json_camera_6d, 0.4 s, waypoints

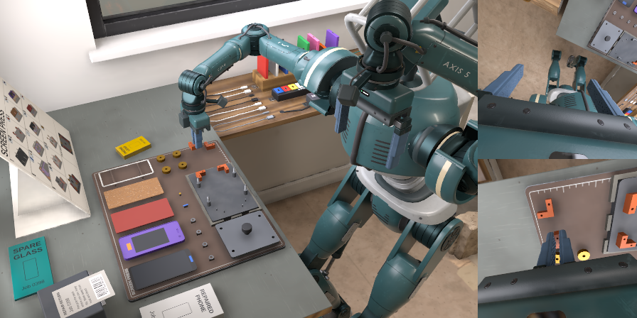R -126 -50 1458, 2 77 63, 47 55 -69, 8. L 215 -29 816, 2 77 64, -56 -52 65, 110. Base. Camera 936, -2 -77 -64
{"right": {"position": [-0.126, -0.050, 1.458], "rotation": [0.884, -0.307, 0.353, 0.468, 0.554, -0.688], "gripper": 0.008}, "left": {"position": [0.215, -0.029, 0.816], "rotation": [-0.831, 0.364, -0.420, -0.556, -0.522, 0.647], "gripper": 0.110}, "base": [0.000, 0.000, 0.000]}

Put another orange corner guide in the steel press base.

{"right": {"position": [-0.074, -0.028, 1.368], "rotation": [0.484, -0.565, 0.668, 0.875, 0.295, -0.384], "gripper": 0.000}, "left": {"position": [0.215, -0.028, 0.815], "rotation": [-0.831, 0.364, -0.420, -0.556, -0.522, 0.647], "gripper": 0.110}, "base": [0.001, 0.000, 0.001]}
